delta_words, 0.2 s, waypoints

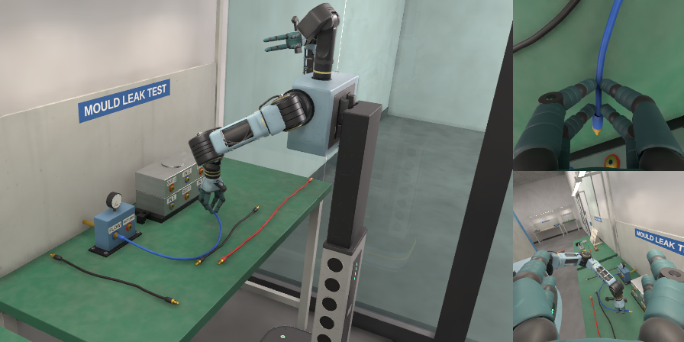R 109 278 2004, -66 7 -75, -72 23 66, 112, tips 19 -66 131, 19 66 131, -19 66 131, -19 -66 131. L -118 889 1773, 0 100 0, -82 1 -58, 3, tips 18 9 133, 19 -10 132, -19 -11 133, -19 10 133. Base. Camera 948, 2 38 93, 100 -7 0

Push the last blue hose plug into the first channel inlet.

R right 0 tipaway 0 L left 35 up 5 near 30 ccw 20 close 3t500463472i500548454m500549455r500452454 B500500500
